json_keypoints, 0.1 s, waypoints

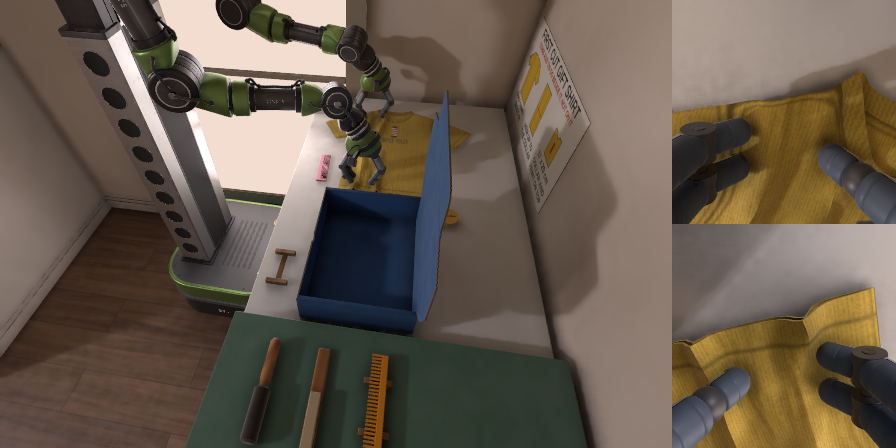R 535 -120 18, 0 0 -100, -99 13 0, 38, tips 0 -29 146, 12 27 147, -12 27 147. L 526 185 18, 0 0 -100, 98 20 0, 38, tips 0 29 146, 12 -27 146, -12 -27 146. Base. Camera 625 -883 730, -14 63 -76, 98 19 -2
{"right": {"points": [535.0, -120.5, 138.2, 564.1, -124.0, 18.2, 506.1, -116.2, 18.2], "thumb": [0.0, -28.5, 145.5], "index": [11.5, 26.9, 146.6], "middle": [-11.5, 27.2, 146.6]}, "left": {"points": [526.3, 185.2, 138.0, 554.6, 191.2, 17.9, 497.4, 179.3, 18.0], "thumb": [0.0, 28.7, 145.5], "index": [11.5, -26.8, 146.5], "middle": [-11.5, -26.7, 146.4]}, "base": [0.0, 0.0, 0.000]}

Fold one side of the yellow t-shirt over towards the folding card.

{"right": {"points": [535.0, -120.6, 136.8, 555.4, -123.0, 16.8, 514.2, -117.5, 16.8], "thumb": [0.0, -15.3, 141.7], "index": [11.5, 17.5, 143.8], "middle": [-11.5, 17.8, 143.8]}, "left": {"points": [526.7, 185.3, 136.5, 546.0, 189.8, 16.3, 505.7, 180.9, 16.6], "thumb": [0.0, 15.0, 141.6], "index": [11.5, -17.1, 144.5], "middle": [-11.5, -17.2, 144.4]}, "base": [0.0, 0.1, 0.000]}
